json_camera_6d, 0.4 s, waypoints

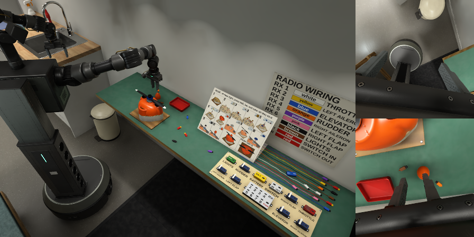R -164 -229 1656, 0 72 69, -78 -43 45, 33. L -883 -464 1675, -1 72 69, 99 -7 8, 110. Base. Camera 1113, 0 -72 -69
{"right": {"position": [-0.164, -0.229, 1.656], "rotation": [-0.622, 0.540, -0.567, -0.783, -0.428, 0.452], "gripper": 0.033}, "left": {"position": [-0.883, -0.464, 1.675], "rotation": [-0.103, -0.685, 0.721, 0.995, -0.067, 0.078], "gripper": 0.110}, "base": [0.000, 0.000, 0.000]}

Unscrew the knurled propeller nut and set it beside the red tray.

{"right": {"position": [-0.187, -0.186, 1.512], "rotation": [-0.906, 0.290, -0.308, -0.423, -0.623, 0.658], "gripper": 0.033}, "left": {"position": [-0.883, -0.464, 1.674], "rotation": [-0.103, -0.687, 0.719, 0.995, -0.068, 0.078], "gripper": 0.110}, "base": [0.000, 0.000, 0.000]}
